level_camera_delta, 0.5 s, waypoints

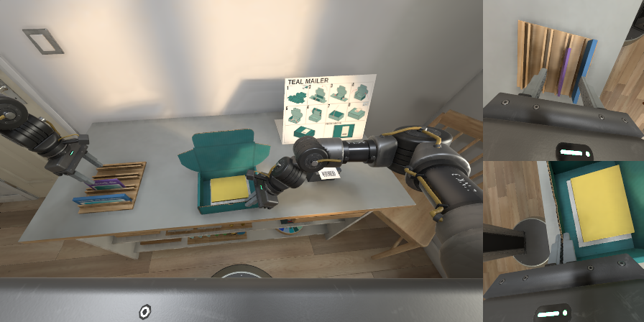R 26 602 270, -54 84 -7, -13 -1 99, 2. L -524 524 347, 18 98 2, 8 1 -100, 62. Base. Head 0 53. Camera 660, 0 80 61, 100 0 0

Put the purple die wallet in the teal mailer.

R500503500500500500498 L502559497499499501469 B500500500
